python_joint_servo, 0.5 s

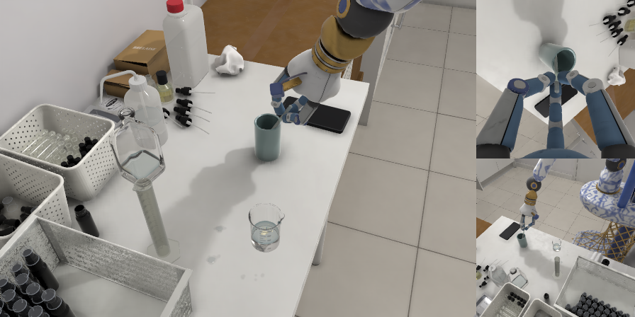R joints -48 45 6 94 21 17 2, 393 511 126, 11 44 -89, 84 44 32, 4, tips 0 -9 147, 10 6 148, -8 4 147. Torso joints 540. Camera -202 338 628, 64 30 -71, 38 -92 -5
arm.servo_j([-0.844, 0.794, 0.107, 1.637, 0.365, 0.303, 0.043])
arm.gripper.move(0.004)
arm.move_thumb(0.000, -0.009, 0.147)
arm.move_index(0.010, 0.006, 0.148)
arm.move_middle(-0.008, 0.004, 0.147)
torso.move(0.540)

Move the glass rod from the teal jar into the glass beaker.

arm.servo_j([-0.843, 0.752, 0.102, 1.659, 0.362, 0.324, 0.049])
arm.gripper.move(0.000)
arm.move_thumb(0.000, -0.004, 0.145)
arm.move_index(0.005, 0.001, 0.146)
arm.move_middle(-0.005, 0.003, 0.145)
